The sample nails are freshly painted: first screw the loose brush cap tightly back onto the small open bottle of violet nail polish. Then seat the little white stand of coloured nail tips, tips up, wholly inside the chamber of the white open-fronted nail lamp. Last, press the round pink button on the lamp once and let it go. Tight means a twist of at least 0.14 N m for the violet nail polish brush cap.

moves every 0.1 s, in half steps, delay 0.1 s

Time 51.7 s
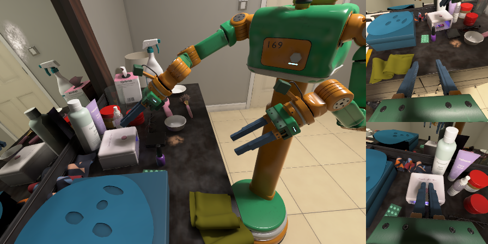C533 R455573368421560486482500598028e509545427 L534581342417556503504500600044e624576357

R516444503500500500540
R510460503500500500534
R506478502
hold
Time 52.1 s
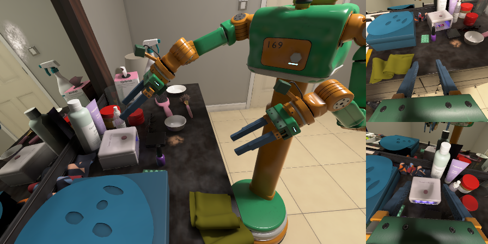C533 R457564368422560486482500598080e508542426 L534581342417556503504500600044e624575357

hold
hold
hold
hold
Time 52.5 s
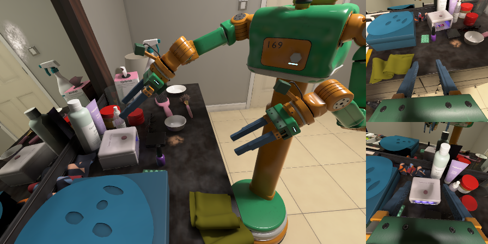C533 R457564368422560486482500598080e508542426 L534581342417556503504500600044e624575357

hold
hold
hold
hold
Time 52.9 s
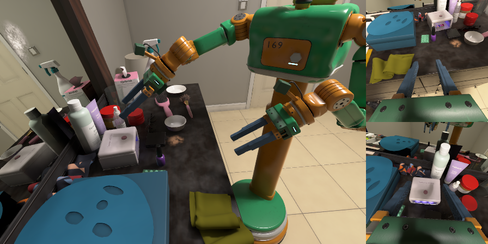C533 R457564368422560486482500598080e508542426 L534581342417556503504500600044e624575357

done
